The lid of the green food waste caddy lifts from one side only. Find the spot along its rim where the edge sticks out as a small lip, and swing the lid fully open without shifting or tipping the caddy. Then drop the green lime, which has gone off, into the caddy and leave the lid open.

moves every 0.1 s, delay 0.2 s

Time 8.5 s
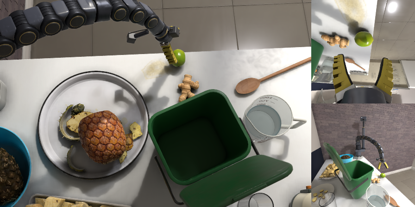C574 R513764369543590494512501599069e453694358

R500500500500500500500
hold
R500500500
hold
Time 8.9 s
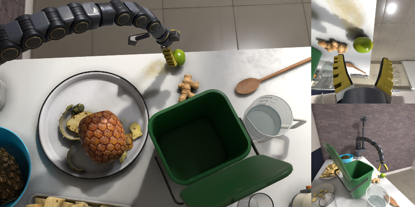C574 R513766370542591495512500599069e454695357

R502506499
R504516499
R505523499
R506525498
R505525498
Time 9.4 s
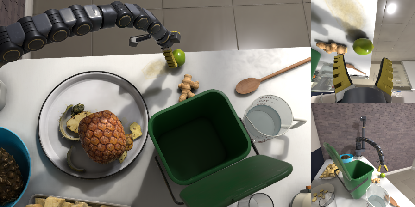C574 R514770369542591495512500599069e455698357

R506520498
R504513499
R501506500
R500501500
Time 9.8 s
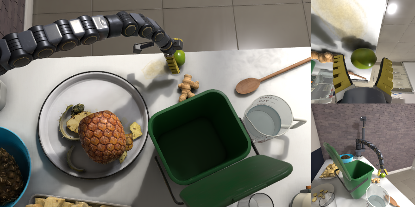C574 R517781369542591495512500599069e458710356

R500500500500501500500
R500500500500501500469
hold
hold
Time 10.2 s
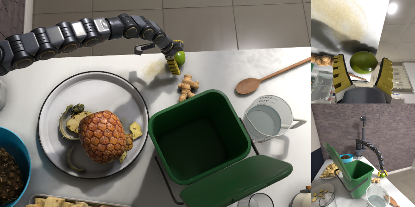C574 R517782369542591495513500599069e458710356

hold
R500493500
R500481500
R501469497
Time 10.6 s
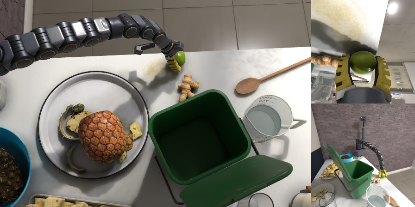C574 R517782369542591494513500599050e458710356

R501460493
R501459490e495470490
R501465489
R500478493
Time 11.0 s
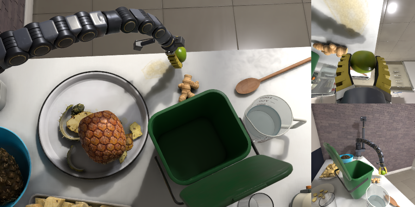C574 R517767366542590494513500599049e456696354

R501489496500499500500
hold
hold
hold
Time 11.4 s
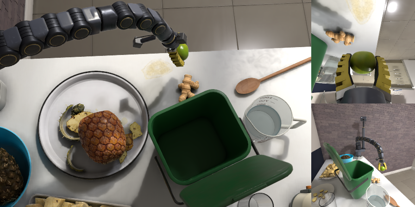C574 R518759364542591495513500599049e455692352

hold
R500486492
R500471484500499499500
R501460478500498499500
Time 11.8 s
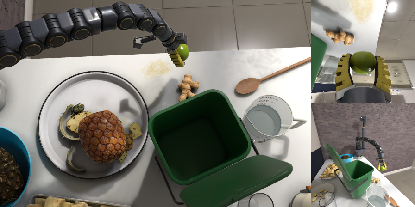C574 R517759364542591495512500599049e455692352

R501455475500497498500
R501453471
R501454468500498499500
R501461464500497499500
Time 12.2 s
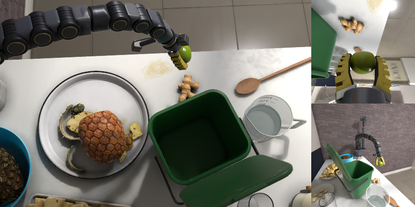C574 R518741353544590496509500600049e452680346

R502467458499497498500
R502478452500497498500
R503487448500497498500
R503495445500498498500
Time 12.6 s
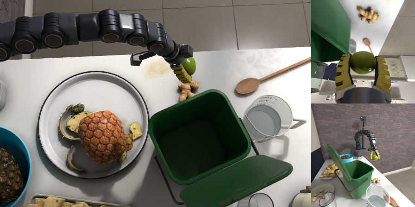C574 R519725337546589497506500600049e449669336

R502500445500498498500
R502502446500498499500
R502506447499498499500e500517458
R502518458499498499500
